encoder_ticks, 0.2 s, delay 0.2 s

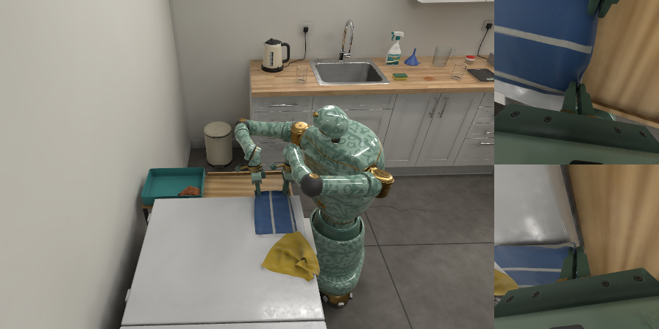R joints 100 59 -80 129 -115 96 74, 436 -178 75, 4 27 -96, -55 -80 -25, 4. L joints 118 -16 -94 108 -130 115 50, 333 -104 74, 28 11 -95, -55 -80 -25, 6. Torso joints 183. Base. Camera 1216 827 1238, -46 -64 -61, -81 59 -1
3187,2718,1140,3520,740,3143,2894,4,3393,1865,982,3279,574,3359,2613,6,183,0,0,2048

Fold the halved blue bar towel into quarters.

3241,2668,1123,3483,748,3234,2879,3,3382,1913,1022,3310,585,3344,2613,0,183,0,0,2048
